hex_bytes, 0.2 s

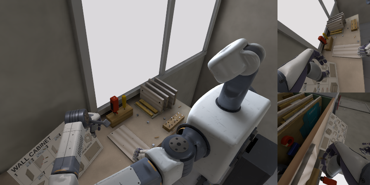R 23 969 628, -48 44 76, -85 -4 -52, 0, tips 18 36 106, 19 54 107, 7 44 68, -10 42 60, -21 40 54. L -176 712 565, 0 100 0, -12 0 -99, 26, tips 15 -26 125, 24 -67 125, 6 -67 125, -10 -40 66, -21 -39 60. Base. Camera 1031, 2 64 77, 100 -4 0

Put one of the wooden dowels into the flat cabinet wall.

8AF8158347E07F27A0FEA800800800800800800800800800800800800800800800800800800800800800BAC800800800800800800800800800800800800800800800800800800
